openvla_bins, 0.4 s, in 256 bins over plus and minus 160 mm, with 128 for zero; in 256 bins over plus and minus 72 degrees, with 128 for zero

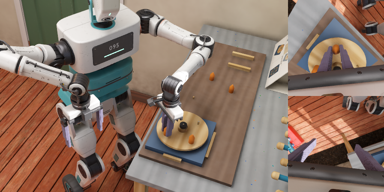R -229 150 1485, -4 73 68, 79 -40 47, 128. L 96 147 1635, -4 73 68, -48 -61 62, 23. Base. Camera 1312, 4 -73 -68

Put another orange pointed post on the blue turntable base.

128 128 128 128 128 128 255 128 127 127 128 128 128 71 128 128 128
